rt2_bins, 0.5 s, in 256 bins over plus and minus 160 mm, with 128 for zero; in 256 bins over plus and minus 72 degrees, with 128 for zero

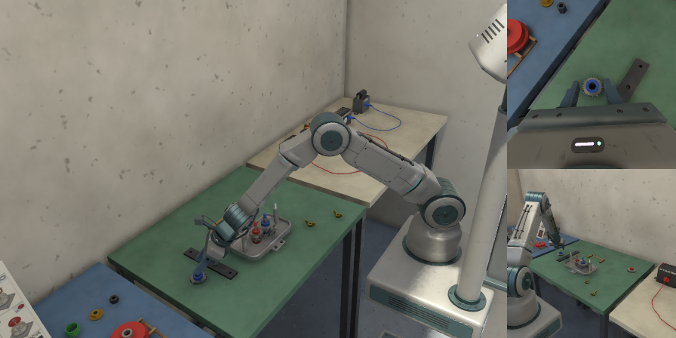R 628 420 63, 51 37 -78, 60 -80 0, 46. Base. Camera -165 1069 970, 55 -66 -50, -79 -60 -7

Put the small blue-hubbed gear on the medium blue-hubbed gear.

0 133 131 107 129 128 128 149 128 128 128
